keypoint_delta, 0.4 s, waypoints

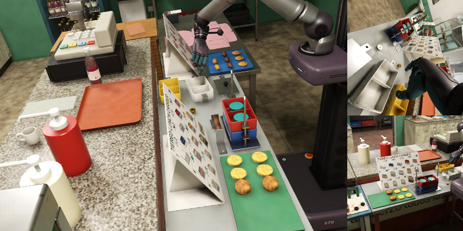R 29 717 1432, -36 93 -7, 16 -1 -99, 44, tips 15 6 124, 15 87 125, 6 43 74, -10 40 66, -22 40 59. Base. Camera 872, -7 56 82, 99 13 0

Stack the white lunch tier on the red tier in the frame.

R497568512496499504499500496t500499500i500500500m500500500r500500499l500500499 B500500500
